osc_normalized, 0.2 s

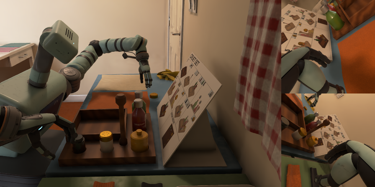R 416 -355 173, 38 14 -91, 52 79 34, 40, tips 13 13 104, 18 66 105, 4 65 105. L 516 317 94, 0 -1 -100, -52 85 -1, 58, tips 13 -4 105, 17 -74 106, 4 -74 105. Base. Camera 671 -783 482, -15 92 -37, 99 15 -2

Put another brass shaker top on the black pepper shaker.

[0.000, 0.000, 0.000, 0.000, 0.000, 0.000, 0.01, 0.000, 0.000, 0.000, 0.000, 0.000, 0.000, 0.000, 0.000, 0.000, 0.113, 0.175, -0.052, 0.000, -0.004, 0.040, -0.44, 0.000, 0.000, 0.000, 0.000, 0.000, 0.000, 0.000, 0.000, 0.000, 0.000, 0.000, 0.000]
